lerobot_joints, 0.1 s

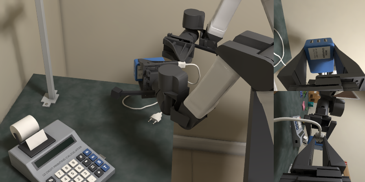R joints 7 32 133 -75 17 91, 399 -84 200, 18 98 0, 3 0 100, 19. L joints 27 31 128 -63 55 -93, 509 -2 196, 46 -88 -9, 5 -7 100, 62. Camera 289 794 746, 22 -77 -60, -95 -31 5
{"right_j1.pos": 6.5, "right_j2.pos": 32.3, "right_j3.pos": 133.2, "right_j4.pos": -74.6, "right_j5.pos": 16.6, "right_j6.pos": 90.8, "right_grip.pos": 25, "left_j1.pos": 27.4, "left_j2.pos": 31.0, "left_j3.pos": 128.0, "left_j4.pos": -62.7, "left_j5.pos": 55.1, "left_j6.pos": -93.0, "left_grip.pos": 82}

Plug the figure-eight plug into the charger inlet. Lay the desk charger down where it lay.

{"right_j1.pos": 6.5, "right_j2.pos": 32.3, "right_j3.pos": 133.2, "right_j4.pos": -75.9, "right_j5.pos": 16.6, "right_j6.pos": 89.7, "right_grip.pos": 12, "left_j1.pos": 27.9, "left_j2.pos": 31.0, "left_j3.pos": 128.0, "left_j4.pos": -62.7, "left_j5.pos": 56.0, "left_j6.pos": -94.4, "left_grip.pos": 69}
